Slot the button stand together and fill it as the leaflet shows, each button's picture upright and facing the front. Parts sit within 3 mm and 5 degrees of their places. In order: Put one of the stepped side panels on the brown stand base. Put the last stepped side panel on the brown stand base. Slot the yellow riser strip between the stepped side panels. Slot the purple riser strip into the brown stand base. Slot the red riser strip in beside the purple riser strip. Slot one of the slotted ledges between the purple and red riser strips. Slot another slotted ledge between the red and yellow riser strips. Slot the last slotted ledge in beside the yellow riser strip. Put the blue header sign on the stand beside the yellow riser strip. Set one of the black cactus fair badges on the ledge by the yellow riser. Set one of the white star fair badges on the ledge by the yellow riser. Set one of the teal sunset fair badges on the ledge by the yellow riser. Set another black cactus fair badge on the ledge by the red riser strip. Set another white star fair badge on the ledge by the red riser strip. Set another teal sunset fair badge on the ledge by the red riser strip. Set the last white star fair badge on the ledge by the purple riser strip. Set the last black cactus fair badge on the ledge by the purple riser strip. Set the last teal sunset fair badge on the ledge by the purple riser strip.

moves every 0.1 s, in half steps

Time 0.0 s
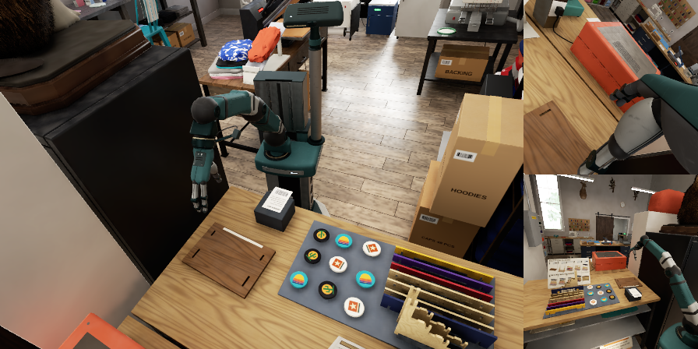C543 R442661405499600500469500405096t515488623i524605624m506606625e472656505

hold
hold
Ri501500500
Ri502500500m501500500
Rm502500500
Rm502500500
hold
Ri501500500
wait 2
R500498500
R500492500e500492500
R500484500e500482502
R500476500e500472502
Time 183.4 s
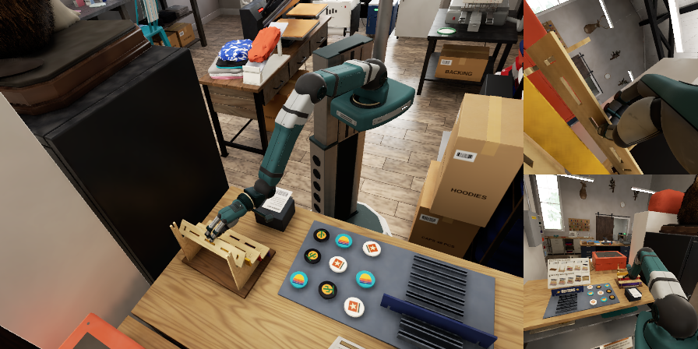C543 R436701395430558458468422447001t515540623i523556624m506556624e523624473

R502506500t501513495
Ri499493498
hold
hold
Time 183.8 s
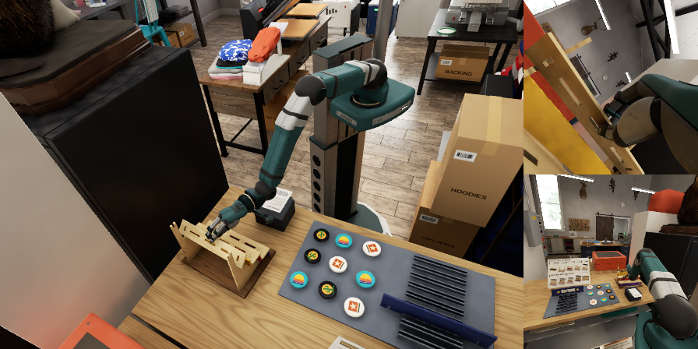C543 R436701395430557457468421448001t515540623i523556625m506556624e523626473

R500500498504500499500t501512496
R498498498507500495500
R500500498505500497500t501510496i499494497
R500504500i499495498m499495498
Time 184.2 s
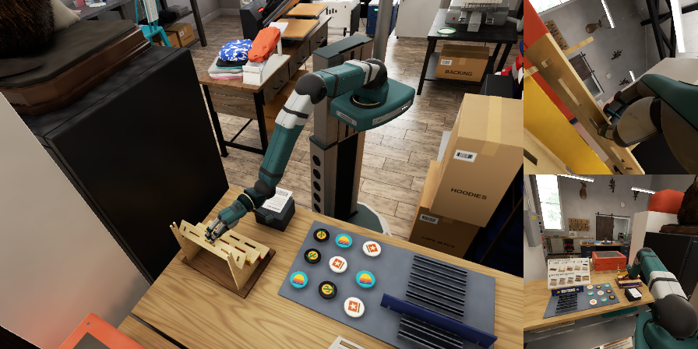C543 R436701395431559459467423445001t515540623i523556625m506556624e523624473

R500506500t501509497
R500506500t501510496
R500504498t501512496i499494498m500494497
R498502498
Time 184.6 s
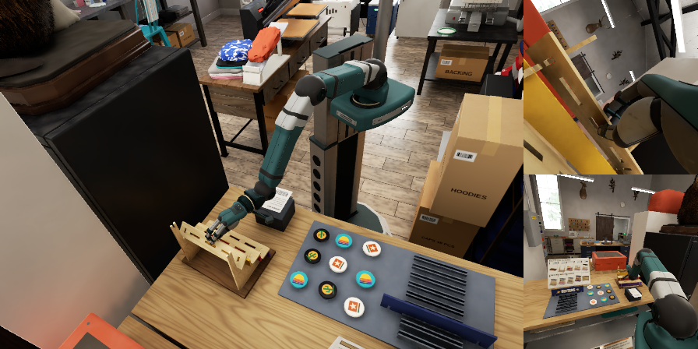C543 R436702394431559459467423445001t515540623i523556625m506556624e523626473

R498500498t501513496i499493498
R498500498
hold
Rt501510496i499494497
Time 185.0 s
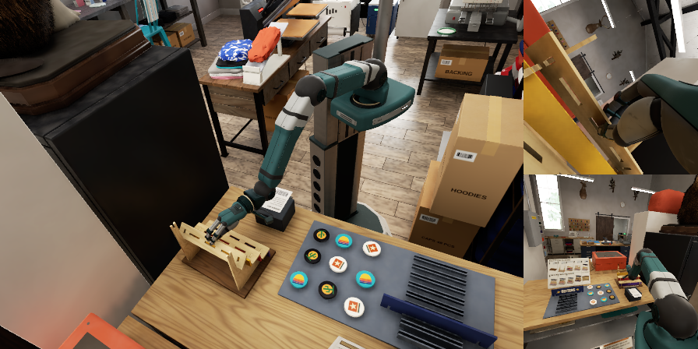C543 R436702394431559459467423445001t515540624i524556625m506556624e523626473

Rt501509497i499495498m500495498
Rt501507497i499496498m500496498
R498500498t501505498i499497499m500497499
R499498496t500502500i500499500m500499500
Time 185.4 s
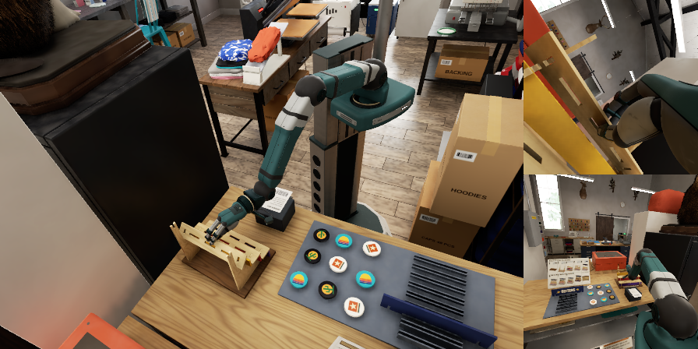C543 R436702394431559459467423445002t515539624i523556625m506556625e523626473

R499496496t500499500i500501500m500501500
R498496498t500497500i500503500m500503500
hold
R501498504
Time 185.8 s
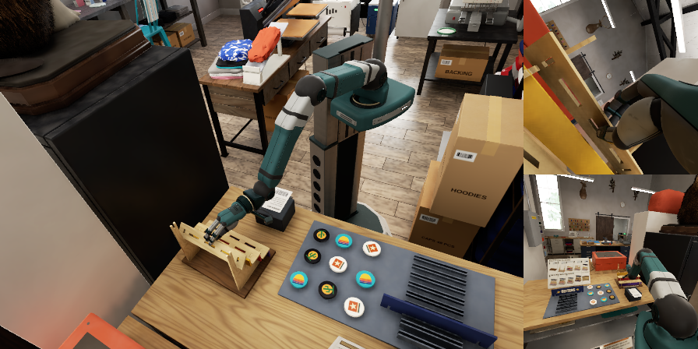C543 R435701394431559459467423445008t515536624i523559625m506559625e523626473

R505498507
R505500507
R505500507
R505504507
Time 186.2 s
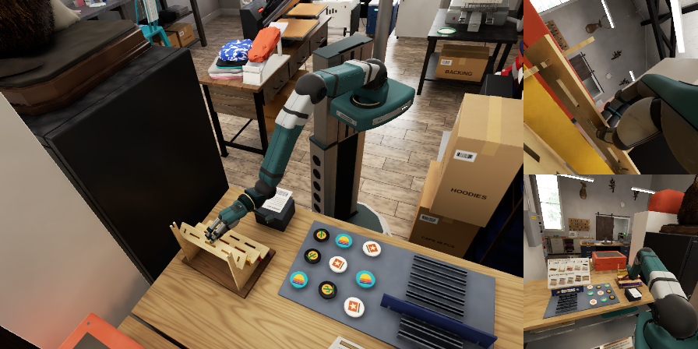C543 R436701395431559459467423445008t515536624i523559625m506559625e523624473

R505508507
R503512507
R501512504
R502512502
